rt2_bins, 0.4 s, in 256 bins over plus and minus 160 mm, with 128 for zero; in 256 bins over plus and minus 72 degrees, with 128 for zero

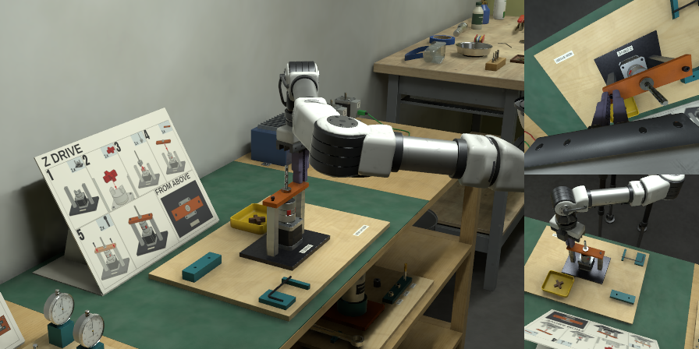R 764 -91 163, 0 -1 -100, 18 98 -1, 7. Base. Camera 24 1317 761, 48 -81 -35, -86 -51 0

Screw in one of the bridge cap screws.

0 127 128 128 128 128 104 204 128 128 128
